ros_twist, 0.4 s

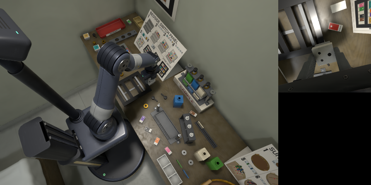R 450 130 136, 0 -1 -100, 100 5 0, 44. Base. Camera 138 -310 1122, 19 37 -91, 86 -51 -3

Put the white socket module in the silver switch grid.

twist: {linear: {x: -0.046, y: 0.213, z: -0.039}, angular: {x: 0.01, y: 0.00, z: -0.03}}
gripper: {position: 0.034}
cmd_vel: {linear: {x: 0.000, y: 0.000}, angular: {z: 0.000}}
